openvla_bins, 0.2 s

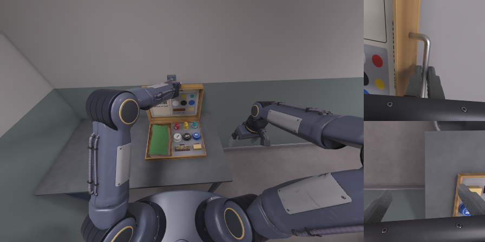R 300 108 607, 0 65 76, -99 11 -9, 109. L -60 -239 765, -6 -41 91, -2 -91 -42, 9. Base. Head -3 49. Camera 780, 0 -66 -75

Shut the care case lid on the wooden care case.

128 128 128 128 128 128 252 129 141 114 121 129 127 14 128 128 128 128 128
